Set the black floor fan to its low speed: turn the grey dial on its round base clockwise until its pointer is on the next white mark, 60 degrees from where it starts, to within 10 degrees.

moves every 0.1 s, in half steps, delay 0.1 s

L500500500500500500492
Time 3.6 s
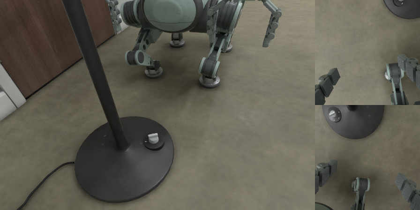C541 R454550402500600500409500542116e422504479 L549557371500600500409500542116e621504415

L489504497500504500500
L470512492497512499479
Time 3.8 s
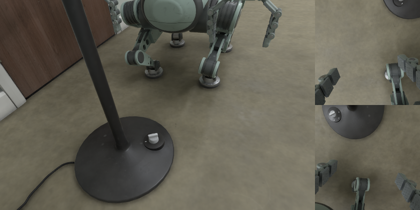C541 R454550402500600500409500542116e422504479 L547558371500600500410500544111e620505415

L450520486497522499500
L433526482497528499474
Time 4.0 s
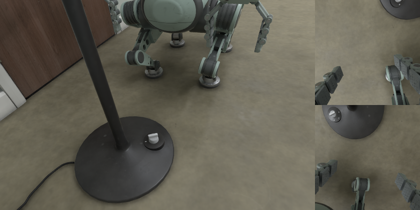C541 R454550402500600500409500542116e422504479 L542560370500600499413501550095e616506412

L422532479496532500500
L418538479496534500475
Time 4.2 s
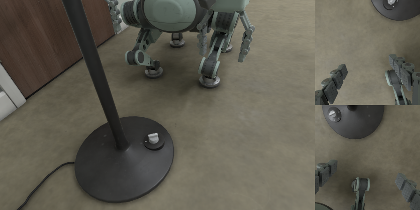C541 R454550402500600500409500542116e422504479 L532564367501600497422502562078e608508409

L417544477496536500500
L416546476494536501475
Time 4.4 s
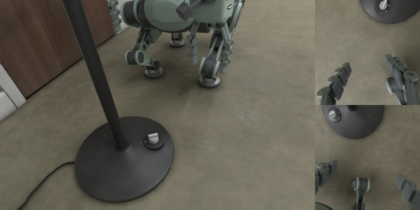C541 R454550402500600500409500542116e422504479 L522569364501600496431503573063e600509406

L417548477494538501500
L419552478494538501476
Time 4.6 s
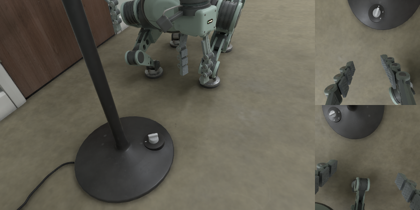C541 R454550402500600500409500542116e422504479 L513575362500600494443505582048e592510403

L420558480494536501500
L426560481496536500500
